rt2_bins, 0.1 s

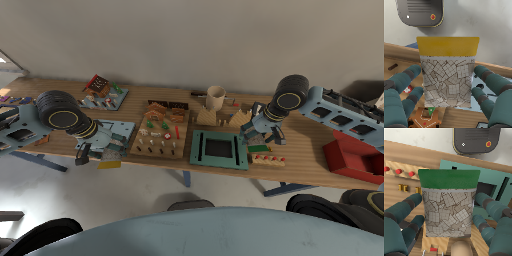R 350 -272 215, 0 0 -100, 0 100 0, 74, tips 19 -44 131, 19 47 131, -19 46 131, -19 -45 131. L 341 270 215, 0 0 -100, 0 100 0, 74, tips 19 45 131, 19 -46 131, -19 -46 131, -19 45 131. Base. Head -5 56. Camera 124 -4 652, 55 -5 -83, -9 -100 0

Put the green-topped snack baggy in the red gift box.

0 128 128 128 128 128 128 119 128 128 128 128 128 128 128 128 128 128 128 128 128 128 128 128 128 128 119 128 128 128 128 128 128 128 128 128 128 128 128 127 105 125 128 128
